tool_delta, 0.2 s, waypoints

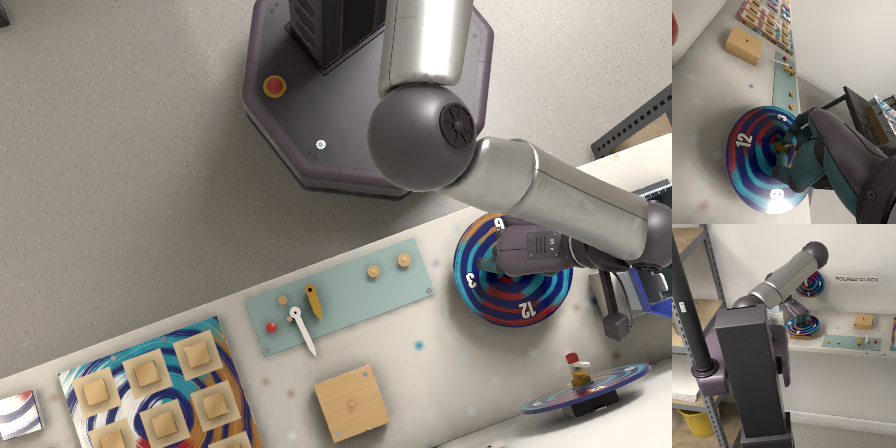R 243 1270 106, 0 100 0, -100 0 1, 8, tips 17 31 107, 18 61 108, 6 45 63, -10 42 56, -22 42 51. Base. Camera 1320, 1 99 13, 100 -1 0

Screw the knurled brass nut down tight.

R500499501500500502492t501505497i501493496m500499501r500500500l500500500 B500500500
